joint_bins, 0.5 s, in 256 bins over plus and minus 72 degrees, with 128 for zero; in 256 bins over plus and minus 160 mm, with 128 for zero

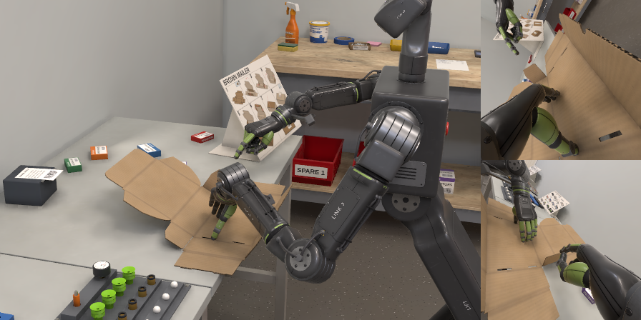R joints 38 71 -51 119 76 -28 -7, 459 -202 958, 27 25 -93, 64 67 37, 0, tips 33 78 94, 29 110 122, 5 40 64, -10 38 59, -22 37 54. L joints 25 22 -32 105 48 -73 -52, 475 64 863, 36 2 -93, -10 99 -2, 96, tips 15 12 122, 21 -108 123, 4 -106 125, -12 -107 122, -28 -105 102. Torso joints 450. Base. Camera -28 1659 1704, 25 -90 -36, -96 -27 1

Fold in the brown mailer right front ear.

117 146 130 134 187 115 55 0 128 128 128 128 128 128 128 128 128 128 128 128 128 128 128 128 128 128 128 128 128 128 238 128 128 128 128 128 128 128 128 128 128 128 128 128 128 128 128 128 128 128
